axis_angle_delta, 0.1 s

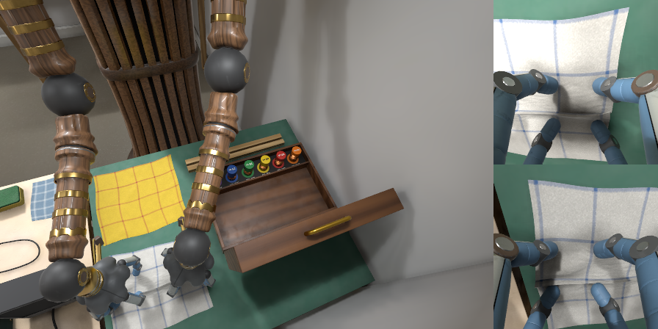R 672 -255 23, 1 13 -99, 75 65 10, 69, tips 0 -44 178, 44 0 179, 0 44 179, -47 2 178. L 689 -75 23, -1 -13 -99, -65 75 -10, 67, tips 0 43 179, 44 0 179, 0 -44 179, -46 -2 179. Camera 839 -25 922, -43 25 -87, 35 93 9

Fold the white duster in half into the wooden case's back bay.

right position: -0.4 -0.2 -0.2; rotation: 0.73 0.52 -0.45 0.3; gripper: 6.1; thumb: 0.0 0.4 0.0; index: -0.5 0.0 0.0; middle: 0.0 -0.5 0.0; ring: 0.4 -0.2 0.1
left position: -0.3 0.2 -0.2; rotation: -0.68 0.60 0.41 0.3; gripper: 5.9; thumb: 0.0 -0.4 0.0; index: -0.5 0.0 0.0; middle: 0.0 0.5 0.0; ring: 0.5 0.2 0.0
